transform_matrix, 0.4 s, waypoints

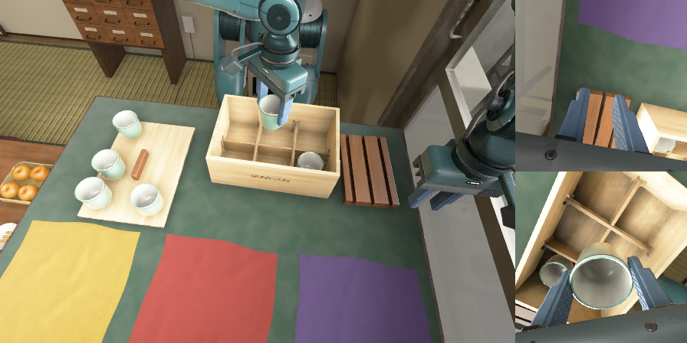R 416 45 920, 1 -1 -100, -73 -69 0, 58. L 593 324 923, 0 0 -100, 0 -100 0, 26. Base. Camera 828 56 1342, -52 -5 -85, -12 99 2
right matrix: 0.688 -0.725 0.006 0.416 -0.725 -0.688 -0.013 0.045 0.013 0.005 -1.000 0.920; gripper: 0.058
left matrix: 1.000 -0.003 0.004 0.593 -0.003 -1.000 -0.001 0.324 0.004 0.001 -1.000 0.923; gripper: 0.026
base: 0.000 0.000 0.000

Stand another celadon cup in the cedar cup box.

right matrix: 0.688 -0.725 0.011 0.376 -0.725 -0.688 -0.008 0.145 0.013 -0.002 -1.000 0.907; gripper: 0.048
